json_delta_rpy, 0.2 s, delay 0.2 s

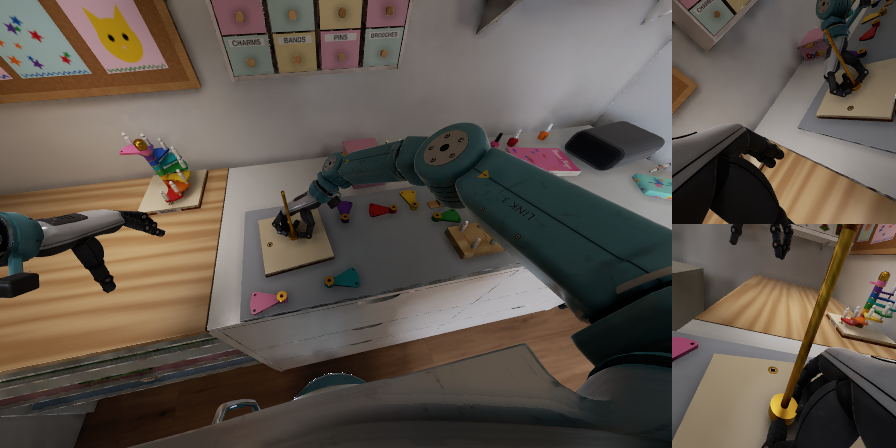R 502 22 21, -41 19 -89, 35 94 4, 13, tips 18 29 106, 17 70 108, 7 44 73. L 416 304 171, 0 0 -100, -91 42 0, 96, tips 15 12 123, 21 -106 124, 4 -106 125. Base. Head -12 52. Camera 131 -15 538, 60 -13 -79, -21 -98 0

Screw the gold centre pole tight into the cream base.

{"right": {"position": {"x": 1.2, "y": 1.6, "z": 0.0}, "rotation": {"roll": 0.0, "pitch": 0.1, "yaw": -18.5}, "grip": 0.10, "thumb": {"thumb_x": 0.5, "thumb_y": 5.3, "thumb_z": -1.2}, "index": {"index_x": 1.0, "index_y": -4.1, "index_z": -2.0}, "middle": {"middle_x": 0.0, "middle_y": -0.1, "middle_z": -3.4}}}
